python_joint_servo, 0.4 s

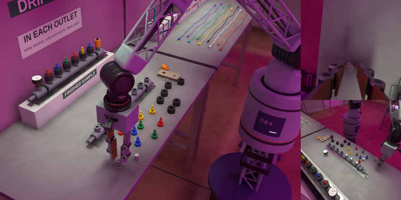R joints 33 47 93 0 40 -32, 737 -457 56, 0 0 -100, -1 -100 0, 32. Torso joints 132. Base. Camera 1437 -3 919, -73 -35 -59, -46 89 4
arm.servo_j([0.574, 0.813, 1.625, -0.003, 0.705, -0.565])
arm.gripper.move(0.032)
torso.move(0.132)
base.move(0.000, 0.000, 0.000)

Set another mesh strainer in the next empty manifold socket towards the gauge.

arm.servo_j([0.573, 0.824, 1.629, -0.004, 0.687, -0.573])
